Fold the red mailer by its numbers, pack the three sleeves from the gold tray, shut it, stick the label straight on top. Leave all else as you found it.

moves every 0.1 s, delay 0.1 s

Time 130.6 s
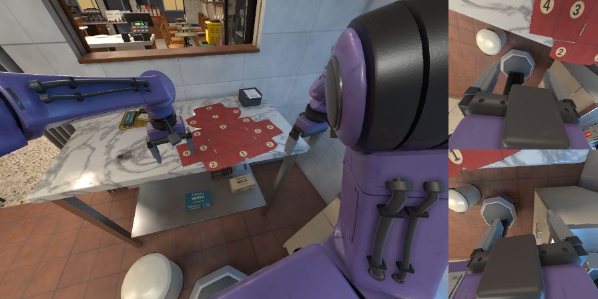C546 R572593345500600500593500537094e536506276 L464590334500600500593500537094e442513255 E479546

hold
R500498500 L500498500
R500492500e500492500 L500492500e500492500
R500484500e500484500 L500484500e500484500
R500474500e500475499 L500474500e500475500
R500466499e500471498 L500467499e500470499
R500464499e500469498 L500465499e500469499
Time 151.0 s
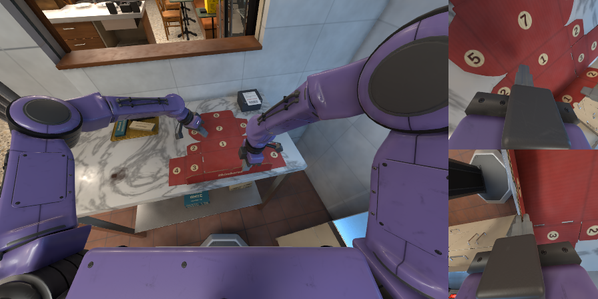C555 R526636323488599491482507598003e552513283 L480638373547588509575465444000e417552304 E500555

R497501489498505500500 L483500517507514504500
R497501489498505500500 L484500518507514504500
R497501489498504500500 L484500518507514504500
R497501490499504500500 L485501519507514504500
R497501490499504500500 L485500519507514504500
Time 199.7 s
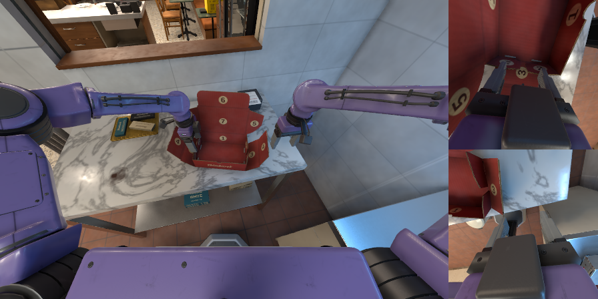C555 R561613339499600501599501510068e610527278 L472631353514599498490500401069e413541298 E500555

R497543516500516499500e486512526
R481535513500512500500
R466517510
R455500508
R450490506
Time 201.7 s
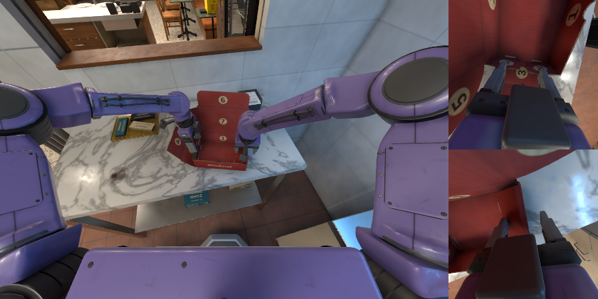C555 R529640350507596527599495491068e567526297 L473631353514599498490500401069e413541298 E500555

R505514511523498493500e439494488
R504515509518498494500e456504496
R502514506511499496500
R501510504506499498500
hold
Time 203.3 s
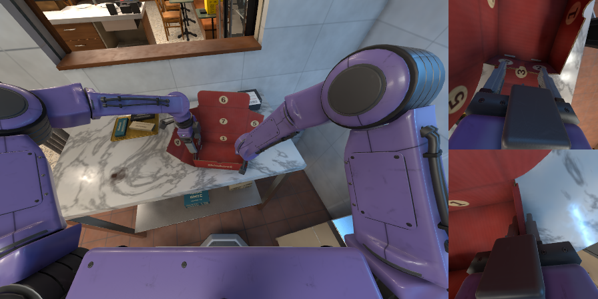C555 R530645354510585551599494491015e552525296 L472631353514599499490500401069e412541299 E500555

R497507502
R497508502
R497510502
hold
hold
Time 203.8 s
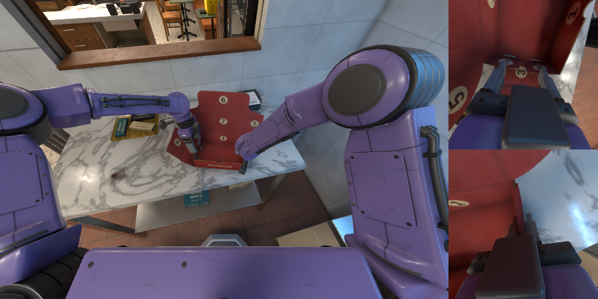C555 R530645354510585552599494491015e552525296 L472631353514599499490500401069e412541299 E500555

hold
R498510502501501495510
R497510502501501495506
R498510502
hold
hold
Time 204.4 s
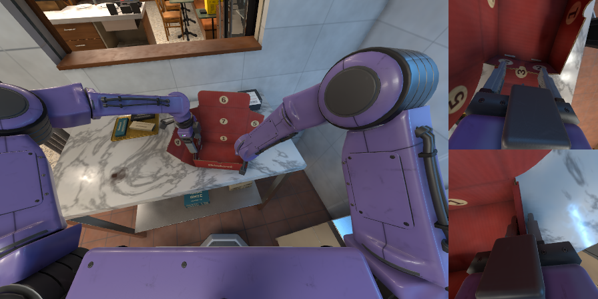C555 R530646354511585551599492492021e551526296 L472631353514599499490500401070e412541299 E500555

hold
hold
R498508503
R497510503
hold
hold
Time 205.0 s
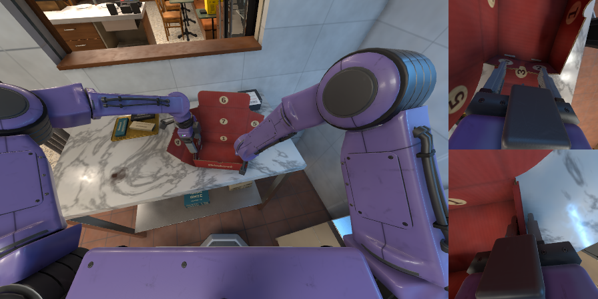C555 R531646354512585551599491492021e551526296 L472631353514599499490500401069e412541299 E500555

hold
Le498505501
Le494512502
Le488521502
Le485526502
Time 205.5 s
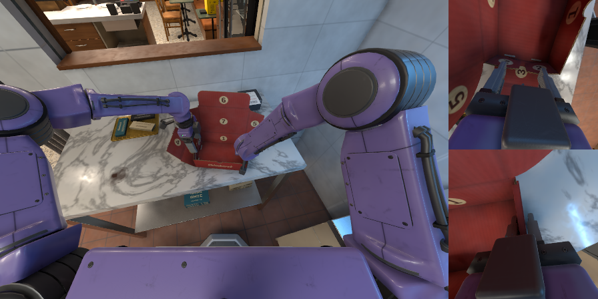C555 R530646354512586550599491492021e551526296 L472631353514599499489500401069e411543299 E500555

L499504502e484527501
R498507503 L498490502e486516498
R498505503 L497475501500498501500e489501494
L494466501500493501500
L492465500499487502500
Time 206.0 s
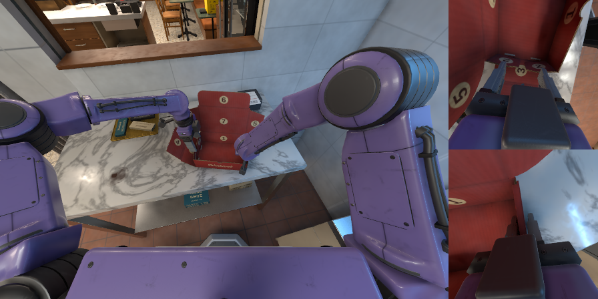C555 R531646353512586550599491492021e551526296 L472626352513599499491500400070e406548298 E500555

L490472499498482502500
L488477499497478502500
L487481498497476502500
L486482498497476503500
L486482497497475503500e497485490
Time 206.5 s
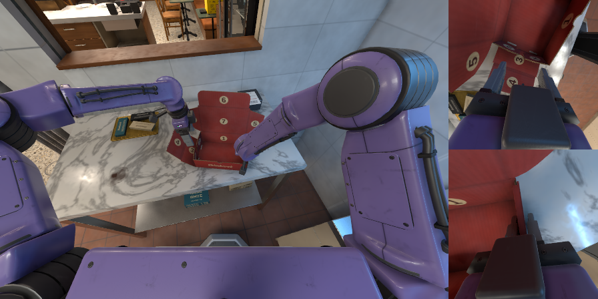C555 R531646353512585551599491492021e551526296 L467616351511599500521497402070e405540294 E500555

L485483498497475503500
L479489499497474503500
L472495501498474503500
L467501503498473502500
L464503504499473502500
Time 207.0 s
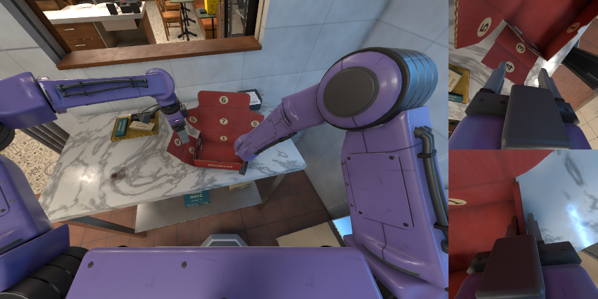C555 R531646353512585551599491492021e551526296 L460612350507600500549496413070e402536289 E500555

L463504504499472502500
L463505504498472503500e488498488
L463504504498472503500
L463505504498472503500
L463504504499473503500
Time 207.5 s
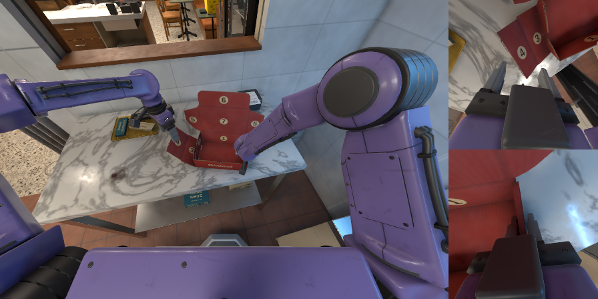C555 R531646353512585551599491492021e551526296 L445613351504600500579497439070e398535285 E500555

L463505504499473503500
L465506504499473502500
L468509505499472502500
L472518507499473502500e497503499
L477528508499475502500e500507506
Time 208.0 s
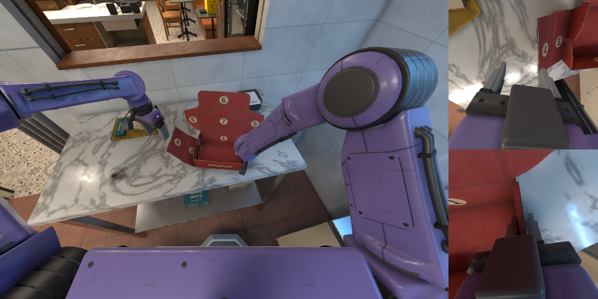C555 R531646353512585551599491492021e551526296 L434615352501600500594499467070e396534282 E500555

L486542510499478501500e504513514
L497549512499482501500e510515520
L515537509500487500500
L531517505
L542495501
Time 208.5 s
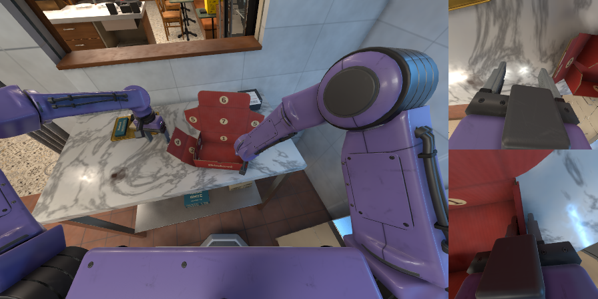C555 R531646353512585551599491492021e551526295 L434629355500600500599500490070e400537288 E500555

L546483498500499500500
L549479497e524485508
L550481497e526486508
L552483497e528487509
L553487497e530489510
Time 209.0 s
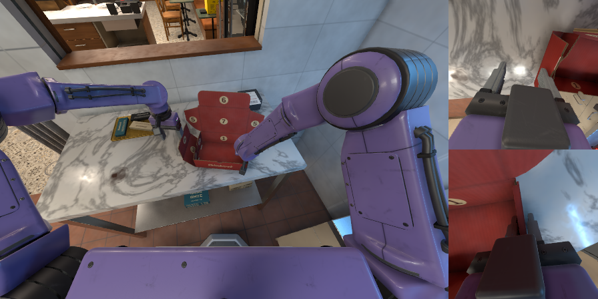C555 R531646353512585551599491492021e551526296 L452621354500600500600500491069e409532291 E500555

L554494496e532492512
L553504497e533497514
L549515497e532502516
L542526497e530509518
L530538498e524515518
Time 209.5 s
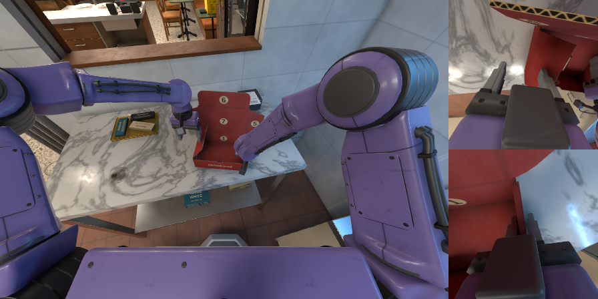C555 R531646353512585551599491492021e551526296 L471623352500600500600500491069e421531296 E500555

L518545500501500499500e517518516
L506544503505500500500e510514511
L497538506510500500500
L494528509517501501500
L493521511522501502500
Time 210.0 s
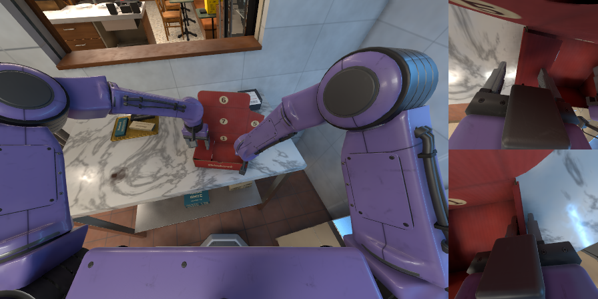C555 R531646353512585551599491492021e551526296 L475637353499599511600502491070e426535300 E500555

L494516513526501502500
L495514514527501503497e538475491
L496514514528502503500e552476490
R497506502 L496514513526502503500e556483492
L497516510521503502500e545494497
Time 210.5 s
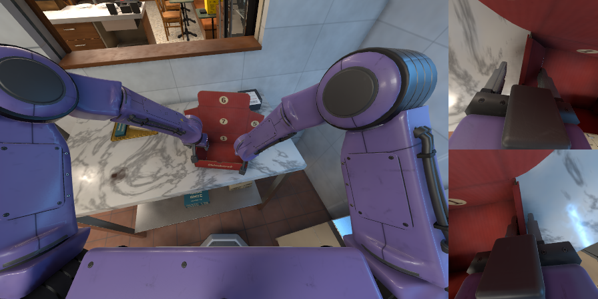C555 R531646353512585551599491492021e551526296 L473642357496590544599509492067e439526297 E500555

L498516508515502501500e527504503
L499513505e512507505
Le505506504
hold
L499503502501500500500
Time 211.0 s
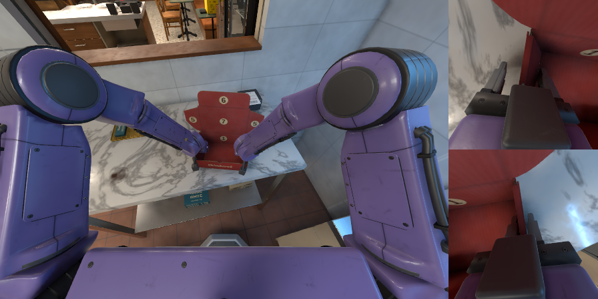C555 R530646353512585551599491492021e551526296 L473646358496585553599510491067e446527298 E500555

hold
hold
hold
L499503502501500500460
L499503502501500500460
R498506502 L497503503501500501460
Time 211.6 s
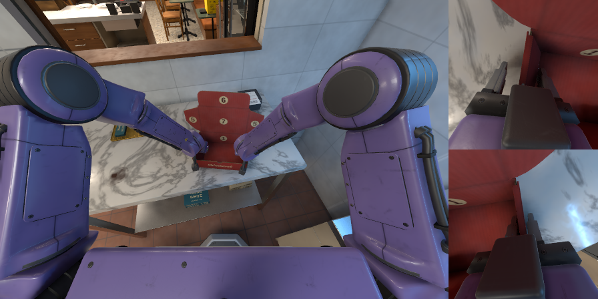C555 R530646354512585551599491492021e550526296 L474645358497585552599509490036e446527298 E500555

R498506503 L495504505501499501490
L495504505501500502490
R499505503 L498505504502500503490
L499505504502500503490
L500505504502501503491
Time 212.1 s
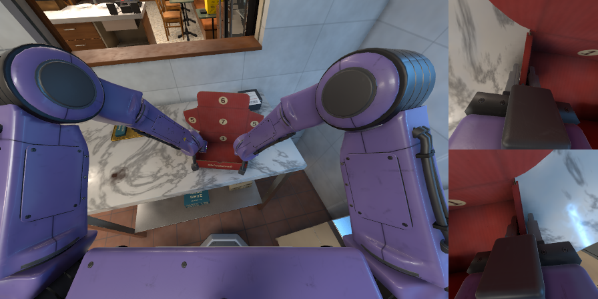C555 R530646354513585551599490491021e551526296 L473645358498585552599508491016e445527298 E500555

L501505504502501503492
L501506504501501502492
R499506502 L501508504501500503492
L501509504
L501510504
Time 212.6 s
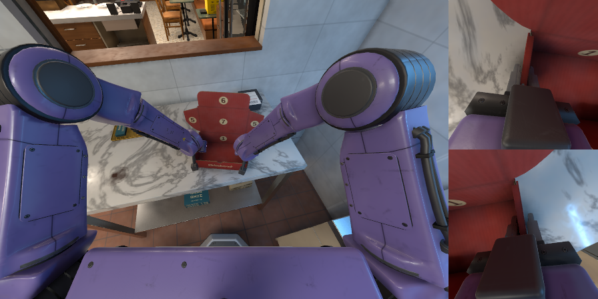C555 R531646354513585551599490491021e551526296 L473645359499585552599507491015e445527298 E500555

hold
hold
hold
L501510504501500504510
L501511504501500504505
L500509504
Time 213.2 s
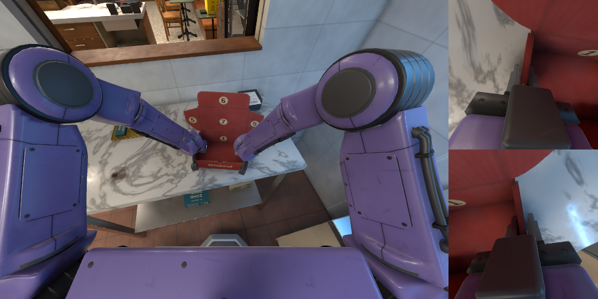C555 R531646354513585551599490491021e551526296 L473646358498585552599507491025e445527299 E500555

hold
L501508504502500502500
hold
hold
L501510504
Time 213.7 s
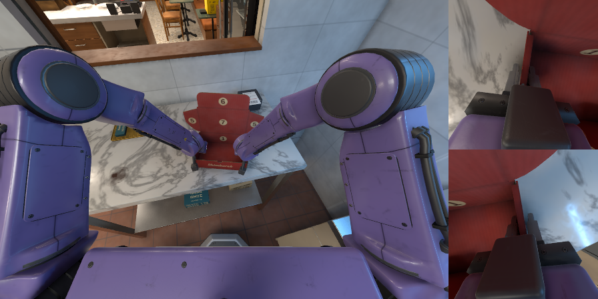C555 R531646354513585551599490491021e551526296 L473646358497586552599509490020e446527298 E500555

L501511504
hold
hold
hold
hold
R499489497496501502500e513490495 L500493499497499500540
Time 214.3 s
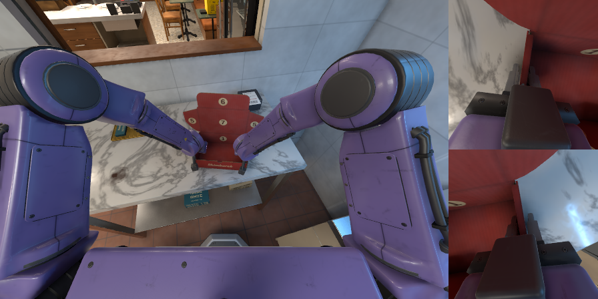C555 R531646354513585551599490491021e550526296 L473646358497586551599509490020e447527299 E500555

R499472492490501505500e534480490 L499475494491498498540e493478484
R499454487485502507500e559474487 L499457489486497497523e465474479
R499442482482501509500e575478485 L500441485483498495500e435479480
R501442480480499511500 L496441483481501495500
R506447483480497513500 L491448486480506495500
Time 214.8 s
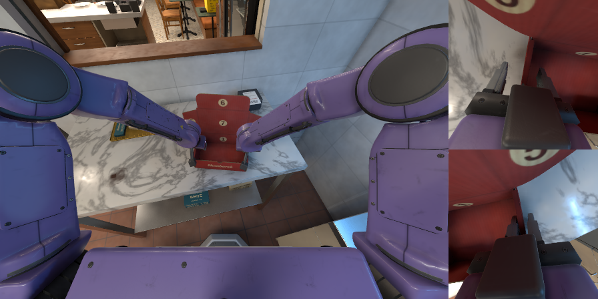C555 R531634349509592538599495490020e570519291 L472635354498592539599506492063e433520291 E500555

R514458493482494516500 L483464494483513498500
R523468502485491519500 L477478503488519500500
R529475508487489521500 L471489509492524502500
R532479510489488522500 L468495512495526503500
R534481511490488522500 L465498514497526503500
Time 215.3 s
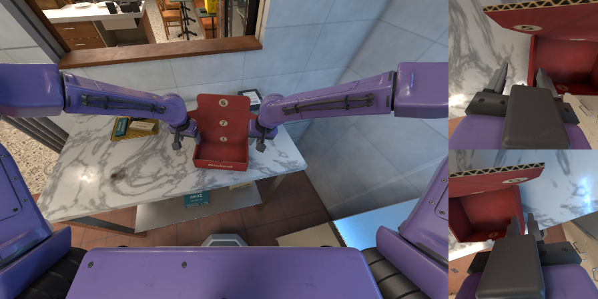C555 R537620347486597517599514498021e600526286 L465623353504598522596502473063e414526288 E500555

R534482512491488522500 L464500515497527503500e467525499
R534482513491488522500 L462501515497527504500e470525499
R534483513491488522500 L462501516497527504500
R534483513491488522500 L463501515498527504500
R534483512491489521500e515532501 L464501515498526504500
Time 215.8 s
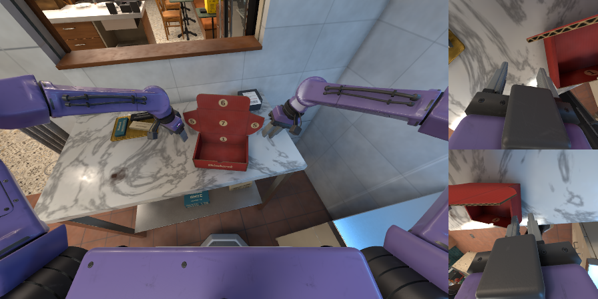C555 R551612353455589499589545510021e617542283 L450623359506599515579504438063e403535288 E500555

R526487509493491516500 L464501514498526504500
L463501515497526504500
R506496503 L463501515497527503500
L463501515497527503500
L463500515497527503500
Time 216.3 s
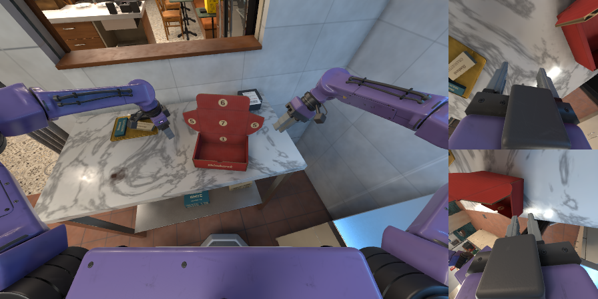C555 R557609355444582490581557514021e619547284 L438623364506599510556505417063e398541288 E500555

L463500514498527504500
L464500515498527504500
L464501515498527504500
L464501515497527504500
L464501515497527504500e502517508
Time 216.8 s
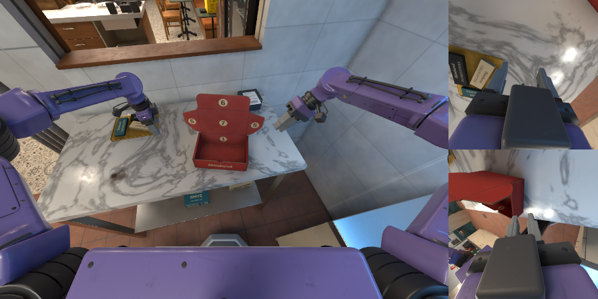C555 R557608355444582490581557514021e619547284 L424623370504600505524504403063e398547290 E500555

L464503515497527504500
L464505515498526504500
L462510516498522503500
L458516518499517502500
L455526521
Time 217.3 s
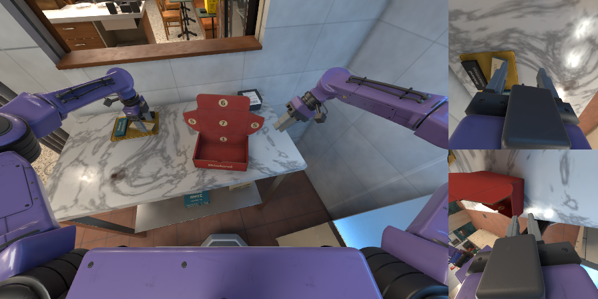C555 R557609355444582490581557514021e619547284 L409626376501600500489500401063e400554295 E500555

L454533522500505501500
L465529518
L478520511
hold
hold
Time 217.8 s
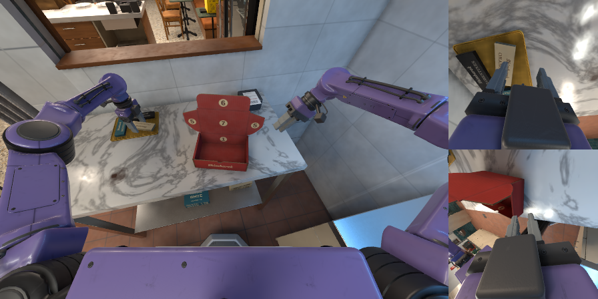C555 R557609355444582490581557514021e619547284 L397635382500600499484499401063e406564300 E500555

hold
R500500499
L499500500 B500500499
R499501500 L498500499 B500500498
R498500499 L497499496 B501500496
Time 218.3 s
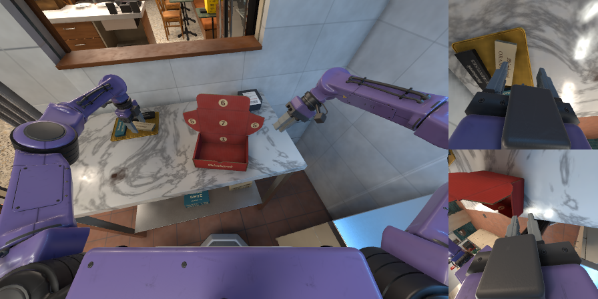C555 R557609355444582490581557514021e619547284 L397635382500600500484500401063e406564300 E500555

R496500497500499500500 L496499493 B503500493
R495500496 L494499490500499500500 B505500490
R493500495 L492501488 B506500486
R492500495500498500500 L490501485500498500500 B507500483
R490500494 L488500481500498500500 B508500480
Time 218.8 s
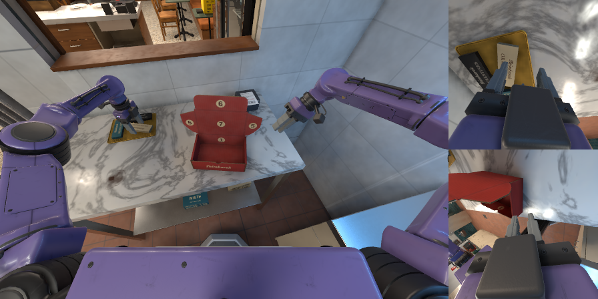C555 R555609354444582489581557515021e619547284 L394635379500600500485500401063e402562297 E500555

R487500493500497500500 L484499476500497500500 B510500479
R482500493500496500500 L480499472500496500500e470494474 B510500477
R479500493500495500500 L475500468500495500500e468494470 B511500475
R476500493500495500500 L474501465500495500500e467496466 B511500473
R475499492500495500500 L472500462500495500500 B512500473
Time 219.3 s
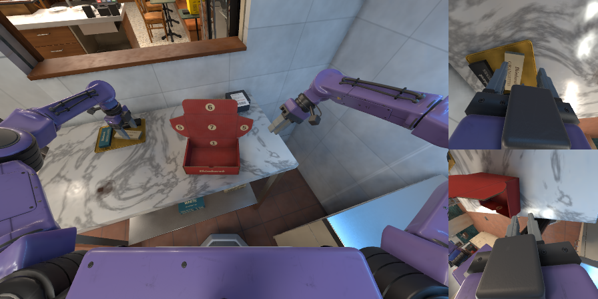C555 R550609351445582487580557518021e617546285 L388635370500600500489500401063e391559289 E500555

R474500492500494500500 L471500459499495500500 B512500472
R473500492500494500500 L470500457499494500500 B513500472
R472500492500494501500 L470500456499494500500 B513500472
R471500492500494501500 L470500456500493499500 B512500472
R471500492500494500500 L471501456500494499500 B511500473
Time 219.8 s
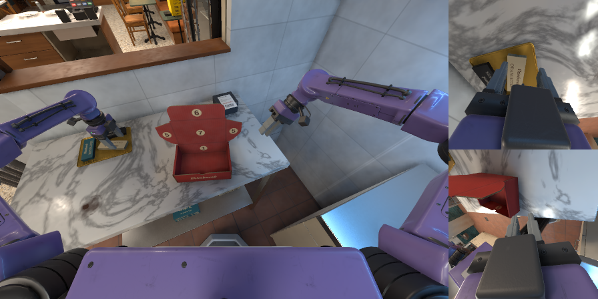C555 R539609348445582483578557525021e613544288 L376635353499600500498500400063e380558272 E500555

R472500491500493500500 L472500456500494500500 B511500475
R472500491500493500500e486499511 L473500456499494500500 B510500477
R473500493500494500500e487501511 L475500458499494500500 B509500479
R474500494500494500500 L477501461499494500500 B508500481
R476499495500495500500 L479500464500494500500 B507500485
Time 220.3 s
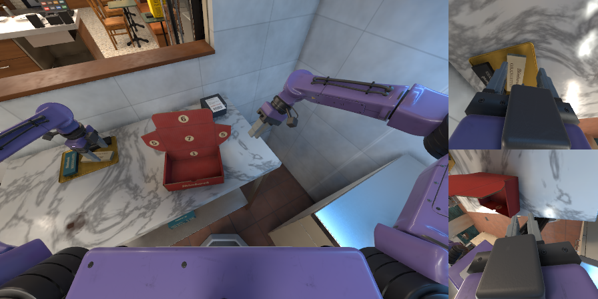C555 R530609346447582478576557531021e608544293 L366635338500600500505500400063e373563256 E500555

R478500495500495500500 L481500467500495500500 B506500487
R481500496500496500500 L483500471500496500500 B505500491
R483500498500496500500 L485500475500496500500 B503500495
R486499500 L487500481 B501500498
R488499500500497501500 L490500484499497500500
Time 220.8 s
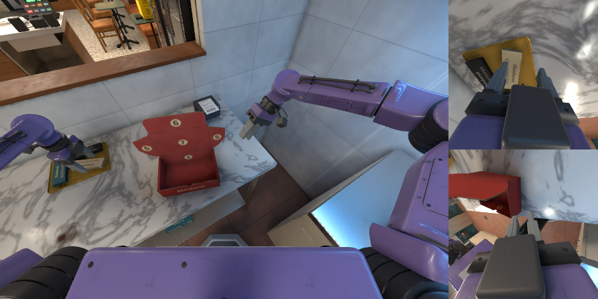C555 R521609344449582475574557535021e603543296 L359635326500600500511500401063e371571243 E500555

R491499500 L492500488
R493500500 L494500491499498500500
R496500501500499500500
hold
hold
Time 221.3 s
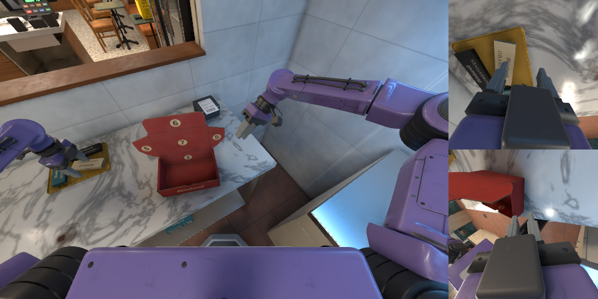C555 R519609344449582474573557537021e600544297 L357635323500600500514500401063e370573241 E500555

R501500499 L501500500
hold
hold
hold
hold
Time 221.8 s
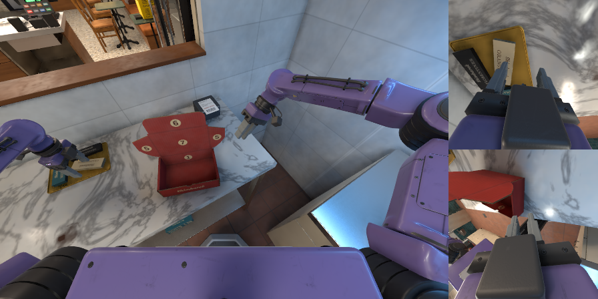C555 R519609344449582474573557537021e601544297 L357635323500600499514499401063e370573241 E500555

L490506513
L480512525
L474519532501500500500
L475524531
L483527521
L490527511
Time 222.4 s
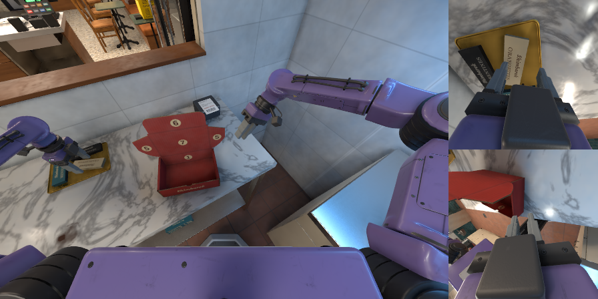C555 R519609344449582474573557537021e601543297 L350641331500600499514499401063e372565255 E500555

L496521504
hold
hold
hold
hold
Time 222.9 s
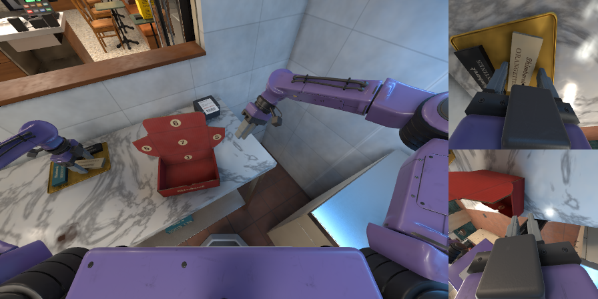C555 R519609344449582474573557537021e601543297 L349647333500600500514500401063e373564258 E500555

hold
L500500500500500500497
hold
hold
L500500500500500500497
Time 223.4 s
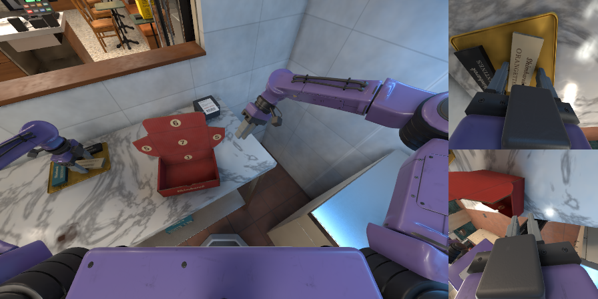C555 R519609344449582474573557537021e601544297 L349647334500600500514500401060e373564258 E500555

hold
L500499499500500500497
hold
L501499500500500500497
L501500500
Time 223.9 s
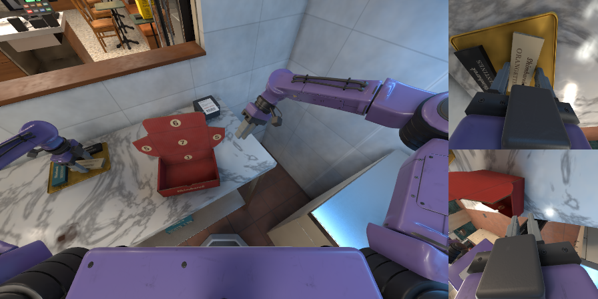C555 R519609344449582474573557537021e601544297 L349647333500600500514500401051e373564258 E500555

L501500500500500500497
hold
L500500500500500500497
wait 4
L502490500
L505473501
